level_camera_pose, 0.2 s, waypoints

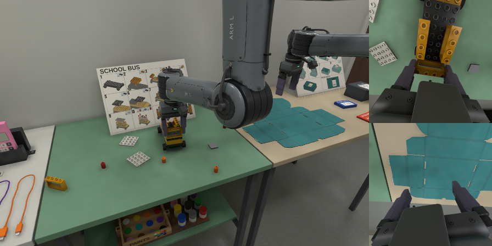R 444 366 894, 0 100 0, 80 0 60, 94. L -42 462 711, 0 100 0, 97 0 26, 63. Base. Camera 1332, 0 51 86, 100 0 0
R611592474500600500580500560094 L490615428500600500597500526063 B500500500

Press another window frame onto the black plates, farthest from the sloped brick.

L490618428500600500597500525053
